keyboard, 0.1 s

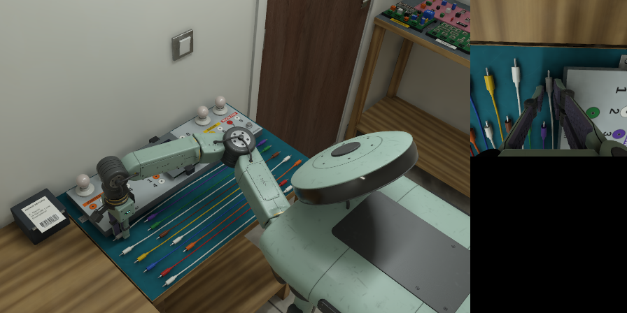R -276 1230 920, 0 100 0, -72 0 69, 17. Base. Camera 2112, 3 70 71, 100 -5 0

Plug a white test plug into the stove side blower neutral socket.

-
